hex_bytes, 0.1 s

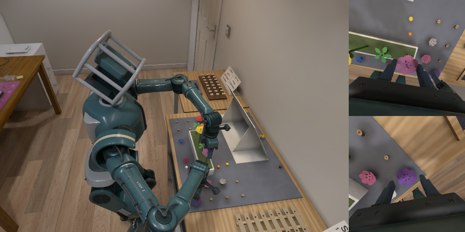R 114 946 552, 0 100 0, -39 0 -92, 66. L 179 844 736, 0 100 0, 14 0 -99, 53. Base. Camera 1000, 1 64 77, 100 -2 0

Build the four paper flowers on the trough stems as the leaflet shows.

8018008478008007F2668800800800800800800629800800800
